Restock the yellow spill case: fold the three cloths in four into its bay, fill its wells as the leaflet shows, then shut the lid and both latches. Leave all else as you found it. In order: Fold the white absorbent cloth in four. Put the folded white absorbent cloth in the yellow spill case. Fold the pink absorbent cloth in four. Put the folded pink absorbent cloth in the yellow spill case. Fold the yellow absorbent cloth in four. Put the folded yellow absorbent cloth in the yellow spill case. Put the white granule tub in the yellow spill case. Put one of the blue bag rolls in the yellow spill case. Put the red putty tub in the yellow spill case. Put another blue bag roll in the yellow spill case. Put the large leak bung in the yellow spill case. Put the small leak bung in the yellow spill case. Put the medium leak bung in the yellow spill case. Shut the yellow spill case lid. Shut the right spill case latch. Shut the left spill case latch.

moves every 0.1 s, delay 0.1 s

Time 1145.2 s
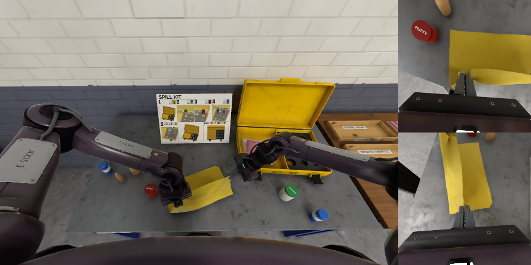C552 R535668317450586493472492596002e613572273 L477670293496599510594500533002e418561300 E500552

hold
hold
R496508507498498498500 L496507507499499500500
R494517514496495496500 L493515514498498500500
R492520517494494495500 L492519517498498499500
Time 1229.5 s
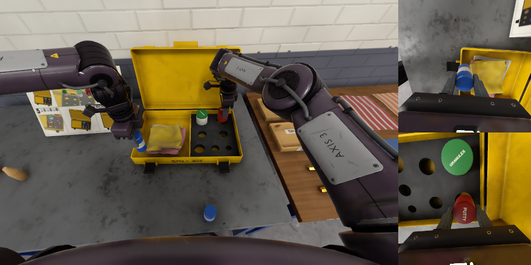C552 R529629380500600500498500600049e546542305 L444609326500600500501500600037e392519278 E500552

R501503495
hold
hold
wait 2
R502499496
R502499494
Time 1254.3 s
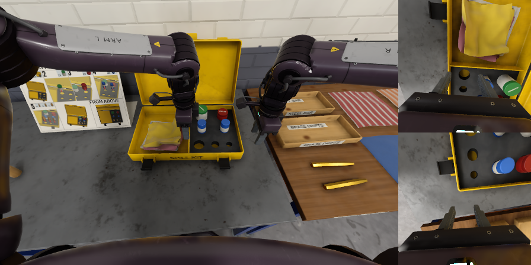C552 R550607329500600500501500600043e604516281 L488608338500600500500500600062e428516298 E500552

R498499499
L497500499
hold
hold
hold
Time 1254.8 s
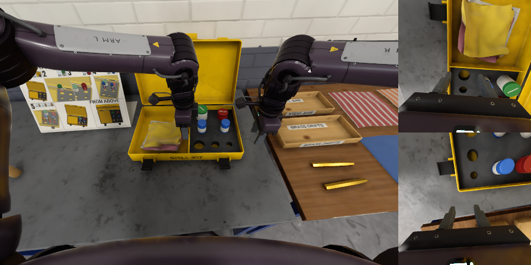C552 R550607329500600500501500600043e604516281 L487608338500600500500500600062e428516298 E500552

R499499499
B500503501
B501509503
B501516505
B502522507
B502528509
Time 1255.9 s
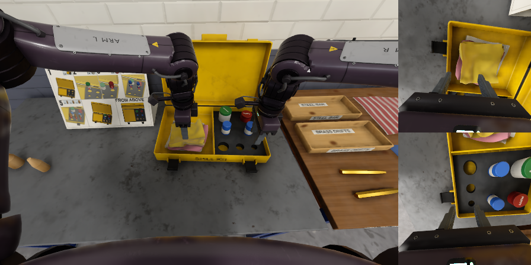C552 R549607329500600500501500600043e599516282 L487608338500600500500500600062e423516298 E500552

B504558518
B504562519
B504565520
B504567521
B504568522
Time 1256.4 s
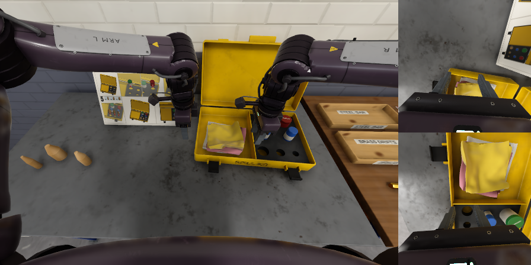C552 R550607329500600500501500600043e599516282 L487608338500600500500500600062e423516297 E500552

L499499498 B504569522
B504570522
B504570522
B504569521
B504567521
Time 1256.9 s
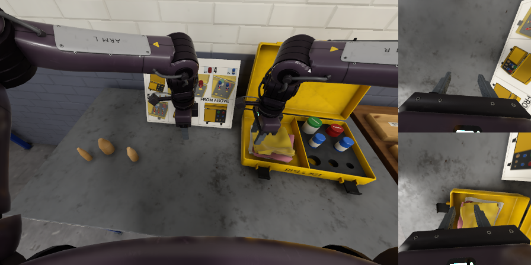C552 R550607329500600500501500600043e599516282 L488608338500600500500500600062e423516298 E500552

B504565520
B504563519
B504560518
B503555518
B503551516
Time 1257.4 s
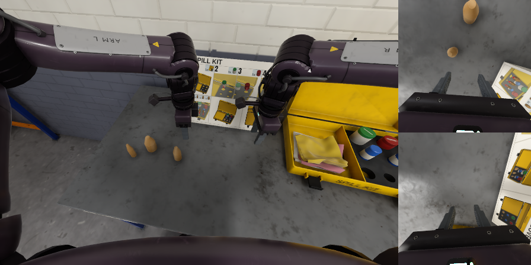C552 R550607329500600500501500600043e601516282 L488608338500600500500500600062e425516297 E500552

B503546514
B503540512
B502535511
B502529509
B502523507
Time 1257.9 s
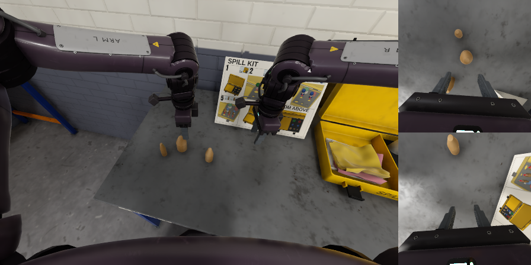C552 R550607329500600500501500600043e602516282 L488608338500600500500500600062e427516298 E500552

B501516505
B501510503
hold
hold
hold
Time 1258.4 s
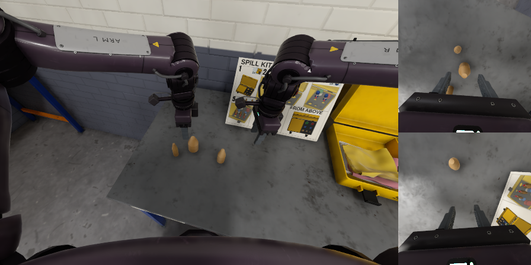C552 R550607329500600500501500600043e604516281 L488608338500600500500500600062e428516298 E500552

hold
hold
hold
hold
hold
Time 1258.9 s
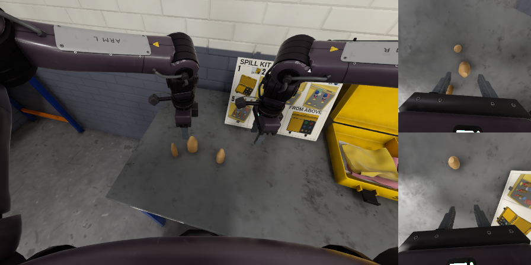C552 R550607329500600500501500600043e604516281 L488608338500600500500500600062e428516298 E500552

hold
L503506499
L507514499
L508517499
L508516500
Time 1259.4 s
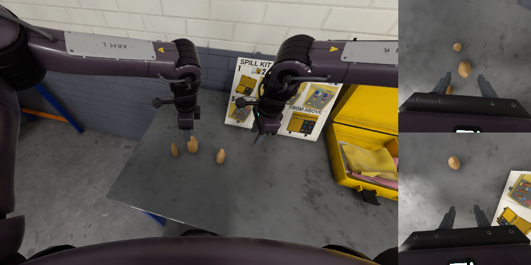C552 R550607329500600500501500600043e603516281 L490613338500600500500500600062e430519300 E500552

L505515500
L503515499
L501515499
L499515499
L499516498
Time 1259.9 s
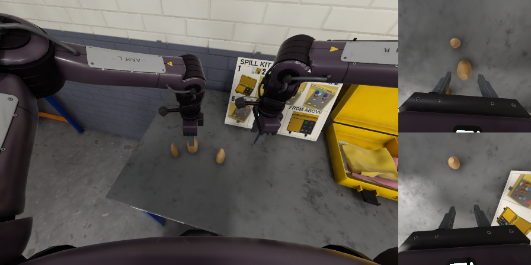C552 R550607329500600500501500600043e603516281 L492622338500600500500500600062e432524302 E500552

L499516499
L499515499
L499514499
L499515499e507508503
L499514499
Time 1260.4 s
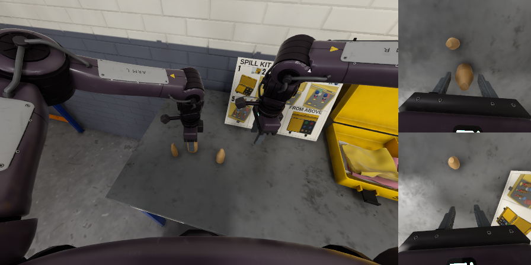C552 R550607329500600500501500600043e603516281 L492631338500600500500500600062e434528304 E500552

L499508498
L499502498
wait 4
L500499499
hold
hold
hold
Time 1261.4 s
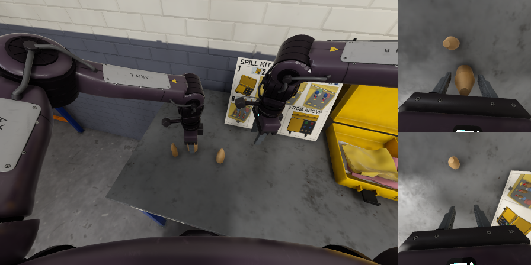C552 R550607329500600500501500600043e603516281 L492633338500600500500500600062e434530304 E500552

L499499499500500500495
hold
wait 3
L499500499500500500495
hold
L499499499500500500495
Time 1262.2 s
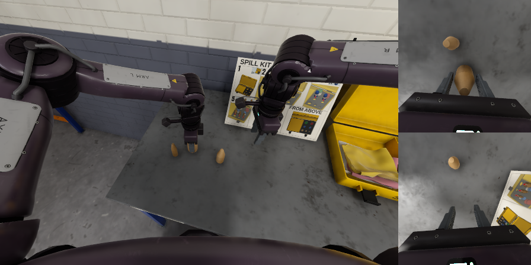C552 R550607329500600500501500600043e603516281 L492633338500600500500500600052e434530304 E500552

hold
L499499499500500500495
hold
L499500498500500500495
hold
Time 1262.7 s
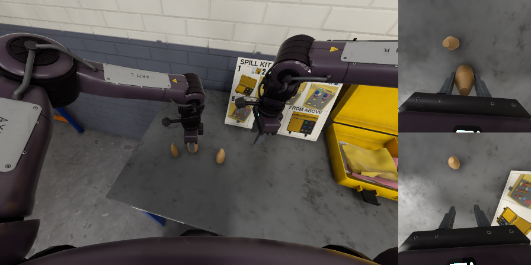C552 R550607329500600500501500600043e603516281 L492633338500600500500500600043e434530304 E500552

hold
hold
hold
L499489499
L499479499
R498499499 L499473499
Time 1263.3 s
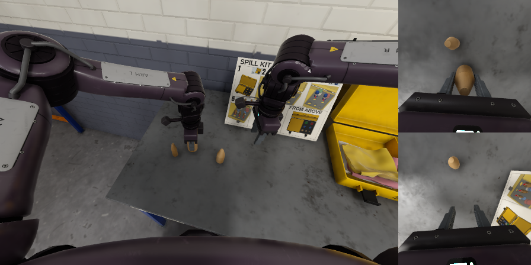C552 R550607329500600500501500600043e603516281 L492628338500600500500500600043e434527303 E500552

L499472499
R498499499 L497467500
R498499499 L494465500e497481493
R497499499 L492468501e495481492
R496499499 L489474502
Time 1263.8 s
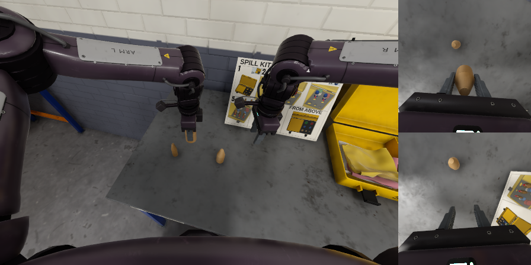C552 R549607329500600500501500600043e603516282 L490611339500600500500500600043e431518300 E500552

R496499500 L488484501
R497499500 L487494501
R497500500 L486499501
R496500500 L485498500
R492499499 L484498499
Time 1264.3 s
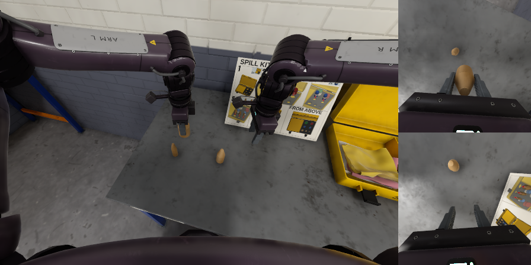C552 R548607330500600500501500600043e602516283 L483607340500600500500500600043e425516297 E500552

R489499499 L482498498
R483499500 L481498497
R477499500 L480498496
R472500500 L479499495
R468500499 L478499495
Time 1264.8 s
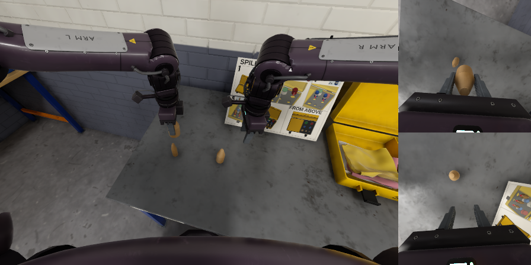C552 R537607330500600500501500600043e595516288 L473607339500600500500500600043e417515294 E500552

R464500499e472498516 L477499494e484498492
R462500500e468498516 L476498494e484497490
R459500500e466500516 L474498493
R458500499 L473499492
R458500499 L472499492
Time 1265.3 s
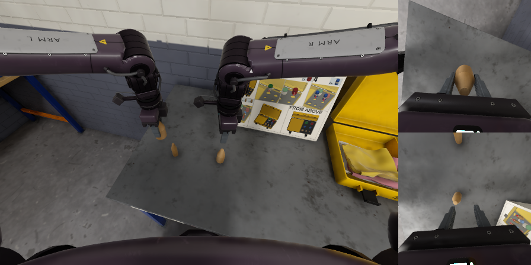C552 R516607331500600500501500600043e579515296 L460606335500600500500500600043e406514288 E500552

R458501499500499500500 L472499491
R460500500 L471499490
R462500499 L469499490
R465501499e466502504 L468499489
R468501499 L468498489
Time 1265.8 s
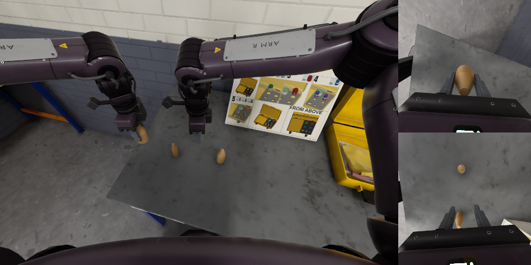C552 R494608331501600500500500600043e559517301 L443606331500600500500500600043e394516278 E500552

R474501499 L466498488e481503479
R478501498 L465499488e481504478
R482502498 L465499487e480508477
R485504499 L463498487e481510477
R487506499 L461499486e482512476
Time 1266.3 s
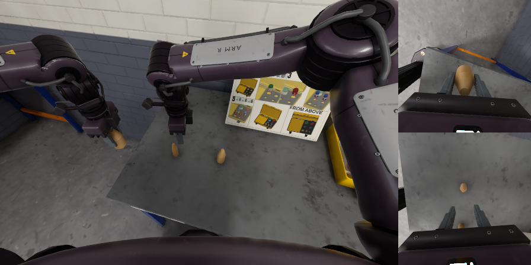C552 R482610331500600500500500600043e547519301 L423606324500600500500500600043e382520265 E500552

R488507498 L463499487e484511476
R489509498 L478499491
R491510498 L494499497
R493510499 L501499499
R495510499
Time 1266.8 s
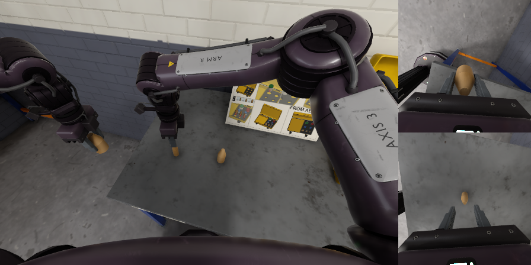C552 R476615331500600500500500600043e541523301 L412606321500600500500500600043e378524258 E500552

R497506498
hold
hold
R501499499
hold
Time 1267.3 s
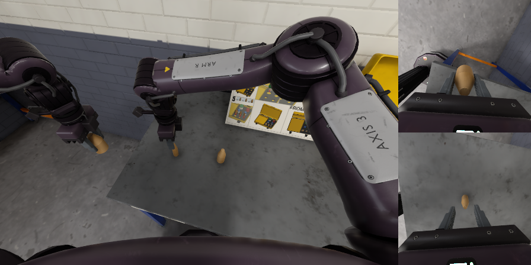C552 R475616330500600500500500600043e540524301 L412606321500600500500500600043e378524258 E500552

hold
R502500499 L502499499
R504500499 L502498499
L502498499
hold
hold
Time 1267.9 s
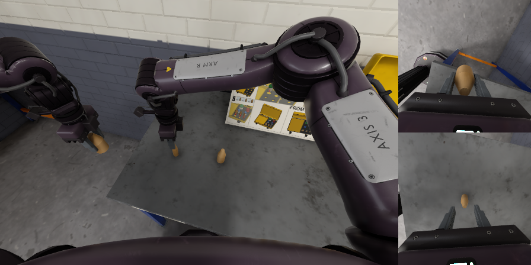C552 R475617331500600500500500600043e541524301 L413606321500600500500500600043e378524258 E500552

L501499499
R501501499
R501508499
R501515499
R501518499
R501518499
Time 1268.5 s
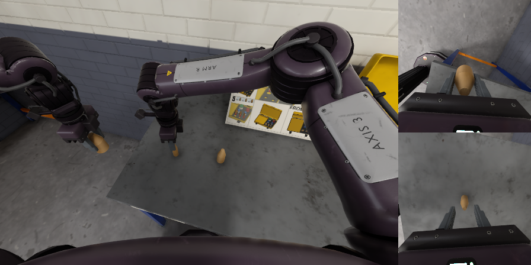C552 R475621331500600500500500600043e540527302 L413606321500600500500500600043e378524258 E500552

R501517499
R501517499
R501517499
R501515499
hold
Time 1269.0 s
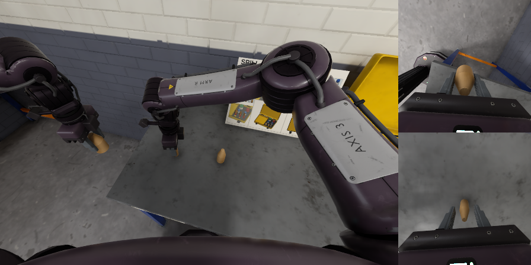C552 R475631331500600500500500600043e538533303 L413606321500600500500500600043e378524258 E500552

R501501499
hold
hold
R501499498500500500495
hold
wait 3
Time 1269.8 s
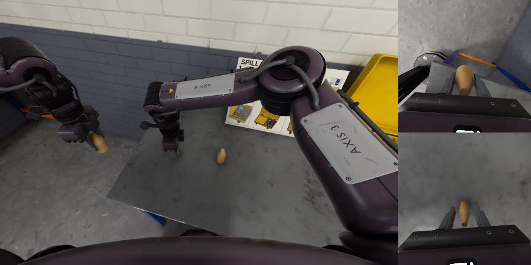C552 R475633331500600500500500600038e538534303 L413606321500600500500500600043e378524258 E500552

R501499499500500500495
hold
R501499499500500500495
hold
R501500499500500501495
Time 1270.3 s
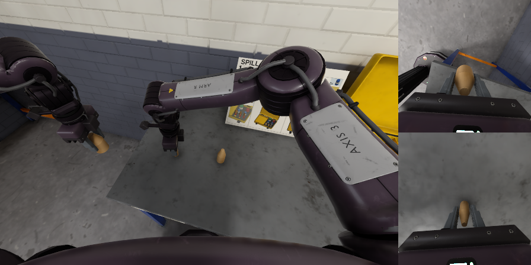C552 R475633331500600500500500600028e538534303 L413606321500600500500500600043e378524258 E500552

hold
R502499498500500500495
hold
R501499499
hold
R501499499500500500495
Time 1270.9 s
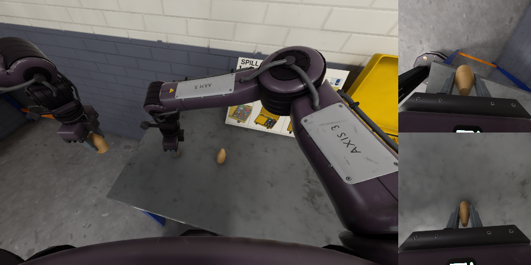C552 R475633331500600500500500600022e539534303 L413606321500600500500500600043e378524258 E500552

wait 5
R501499498
hold
hold
R501489499e498492498
R501478499
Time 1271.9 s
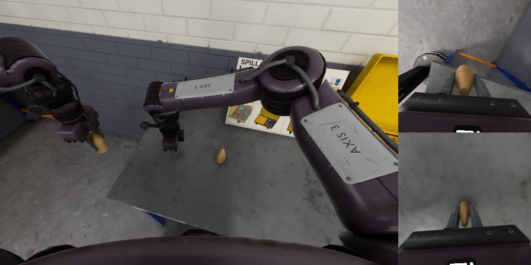C552 R475631330500600500500500600022e539532303 L413606321500600500500500600043e378524258 E500552

R501473499
R502473498
R505468498
R508465498
R511468496
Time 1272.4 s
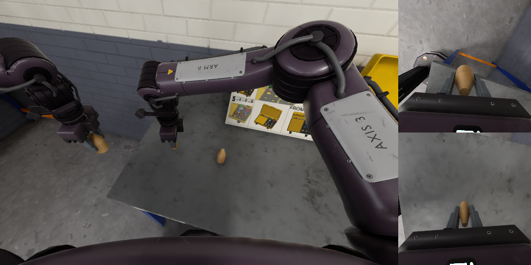C552 R476614330500600500500500600022e542523301 L413606321500600500500500600043e378524258 E500552

R514474495e511479494
R516485494e511480494 L502499499
R517494495e512489497 L504499499
R518498496e514497500 L507499500
R520499496e516498500 L510499501
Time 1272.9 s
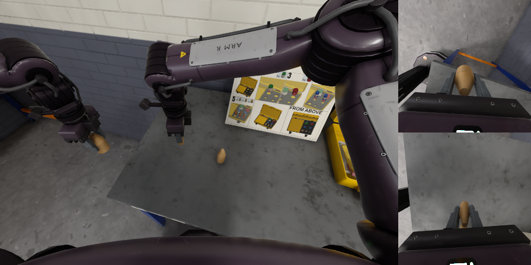C552 R485607328500600500500500600022e551515300 L414606322500600500500500600043e378523259 E500552

R521499496 L513499502
R523499496 L516498502
R524499496 L518498502
R525499497 L520499503
R527499498 L523499504
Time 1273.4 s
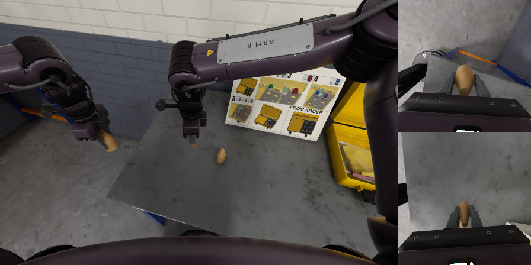C552 R497607327500600500500500600022e563513299 L422606323500600500500500600043e382521264 E500552

R528499498 L525500504
R530498498 L528499505
R532498498e524496493 L530499505e517491519
R533499498e524496491 L532499506e519491520
R534499498e526499491 L533499506e521493522
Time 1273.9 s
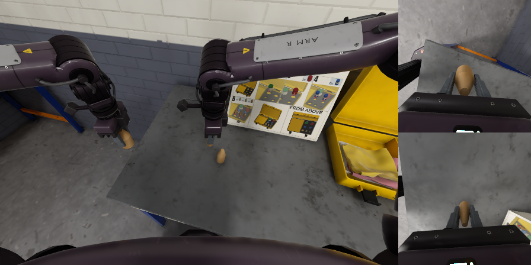C552 R513607326500600500500500600022e577512295 L438606327500600500500500600043e390516274 E500552

R536499498e527500490 L536499506e523495523
R537499499e527500488 L538499507e525496523
R539500499e527501487 L540499507e528497523
R540499499 L541499508e531497523
R542499499 L543499509e533498523
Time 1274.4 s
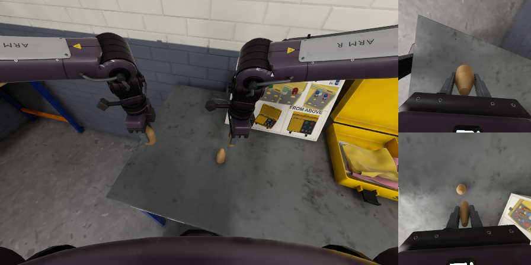C552 R533606326500600500500500600022e593512288 L458606331500600500500500600043e404514286 E500552

R543499499 L544500508e535500522
R545499499 L545500509e538501520
R542500499 L542499508e537502517
R526500499 L526499504
R508499498 L508499501
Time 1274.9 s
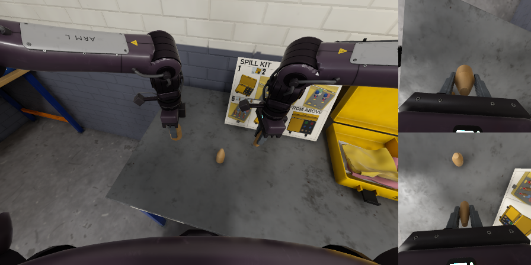C552 R554607326499600500500500600022e605514277 L479606336499600499500501600043e420514295 E500552

L497499500501500499500
R496498499 L496499499
hold
hold
hold
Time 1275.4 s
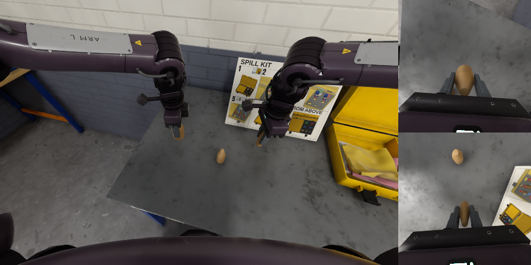C552 R555607326500600500500500600022e606514277 L480606336500600500500500600043e421514295 E500552

B500499500
B500495498
B499489496
B498483495
B498477493
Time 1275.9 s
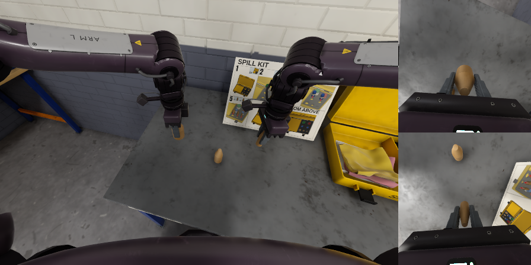C552 R555606326500600500500500600022e607514277 L480607336500600500500500600043e422514295 E500552

B498472491
B497467490
B497463488
B496458486
B496454485
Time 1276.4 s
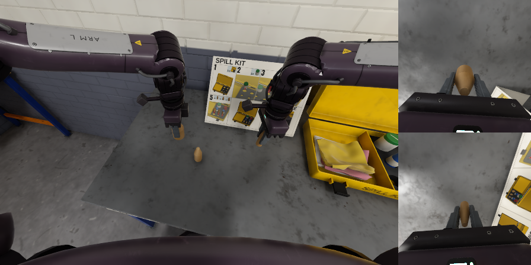C552 R555606326500600500500500600022e607514277 L480607336500600500500500600043e421514295 E500552

B495450484
B495446483
B495443482
B495441481
B494439480
